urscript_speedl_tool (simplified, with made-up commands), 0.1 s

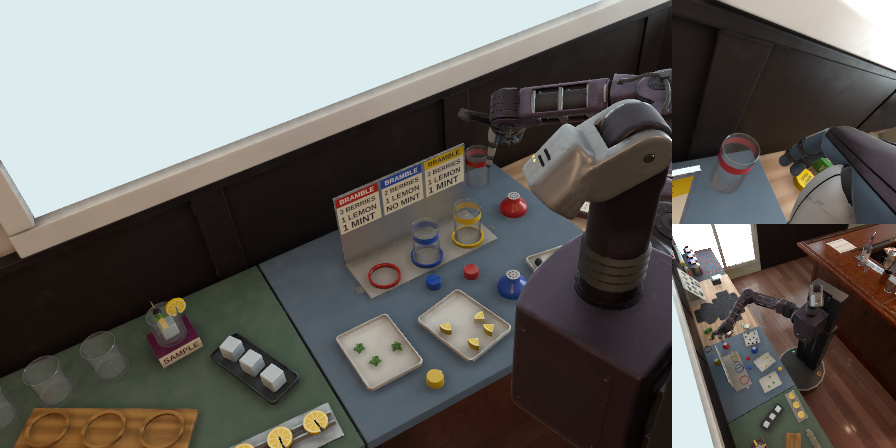R 222 807 1136, -19 98 11, 43 -2 90, 72, tips 12 -3 105, 20 82 106, 5 82 105, -8 34 55, -18 33 50. Base. Camera 966, -9 64 76, 99 14 0

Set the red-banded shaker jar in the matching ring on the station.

speedl(in_tool([0.089, 0.170, 0.053, -0.08, 0.29, 0.55]), a=5)
rq_move(27)
set_thumb([0.000, 0.000, 0.000])
set_index([0.000, 0.000, 0.000])
set_middle([0.000, 0.000, 0.000])
set_ring([0.000, 0.000, 0.000])
set_little([0.000, 0.000, 0.000])
set_base([0.000, 0.000, 0.00])
